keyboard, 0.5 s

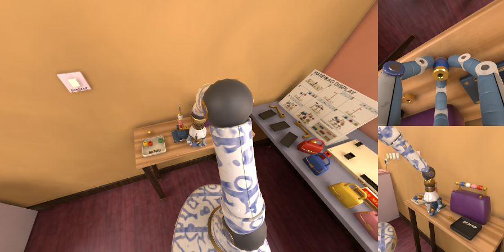R 45 655 442, -1 100 1, -73 -1 68, 25, tips 0 -21 146, 19 10 146, -16 10 146. Camera 674, 0 76 66, 100 0 0

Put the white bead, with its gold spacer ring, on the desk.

> r18 z10 thumb 0 -5 0 index 4 2 0 middle -6 3 0
